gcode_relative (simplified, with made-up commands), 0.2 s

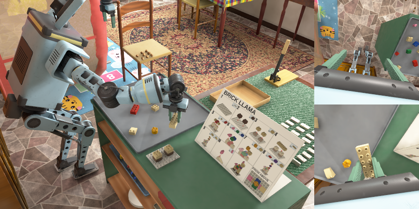R 392 -747 99, 0 0 -100, 62 -78 0, 30. L 430 16 318, 0 0 -100, 0 -100 0, 110. Base. Camera -262 -1600 1036, 43 66 -62, 84 -54 0

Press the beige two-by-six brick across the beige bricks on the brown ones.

T1 G91 G1 X0.0 Y0.0 Z0.0 A0.0 B0.0 C0.0 S0.1
M100 (base) -30.4 -21.3 -0.1
